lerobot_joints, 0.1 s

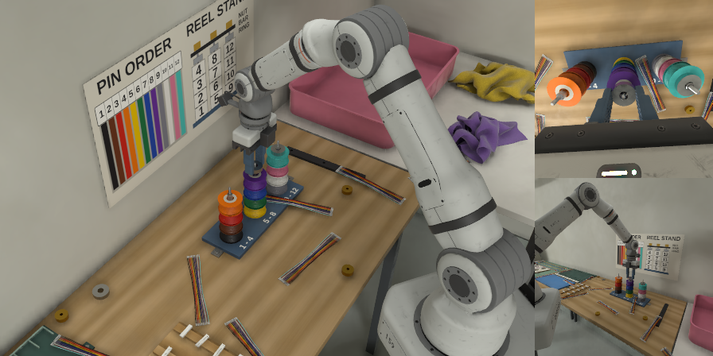R joints 72 42 92 0 46 -18, 243 -560 941, 0 0 -100, -81 -59 0, 33. Torso joints 549. Base. Camera 627 495 1896, -27 -70 -66, -93 36 1
{"j1.pos": 72.0, "j2.pos": 41.8, "j3.pos": 91.7, "j4.pos": 0.2, "j5.pos": 46.5, "j6.pos": -18.1, "grip.pos": 30, "t1.pos": 548.6, "forward.pos": 0.0, "left.pos": 0.0, "turn_left.pos": 0.0}

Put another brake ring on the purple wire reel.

{"j1.pos": 72.0, "j2.pos": 42.2, "j3.pos": 92.1, "j4.pos": 0.2, "j5.pos": 45.7, "j6.pos": -18.1, "grip.pos": 25, "t1.pos": 548.6, "forward.pos": 0.0, "left.pos": 0.0, "turn_left.pos": 0.0}
